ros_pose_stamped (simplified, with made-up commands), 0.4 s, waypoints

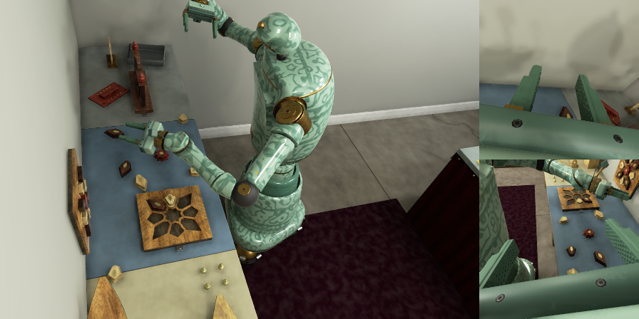R 396 -229 387, 0 92 -40, 97 10 23, 110. L 680 149 197, 91 -41 -8, -36 -87 33, 44. Base. Camera 550 1148 1161, -20 -65 -73, -98 14 14
right_pose: {position: {x: 0.3956, y: -0.2289, z: 0.3870}, orientation: {x: -0.511, y: -0.661, z: -0.436, w: 0.334}}
right_gripper: {position: 0.1100}
left_pose: {position: {x: 0.6795, y: 0.1490, z: 0.1970}, orientation: {x: 0.735, y: -0.033, z: 0.630, w: 0.250}}
left_gripper: {position: 0.0445}
base: {forward: 0.0000, left: 0.0000, turn_left: 0.000}

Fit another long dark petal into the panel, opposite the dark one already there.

right_pose: {position: {x: 0.3960, y: -0.2289, z: 0.3871}, orientation: {x: -0.511, y: -0.661, z: -0.436, w: 0.334}}
left_pose: {position: {x: 0.6799, y: 0.1613, z: 0.1210}, orientation: {x: 0.859, y: -0.078, z: 0.497, w: 0.096}}
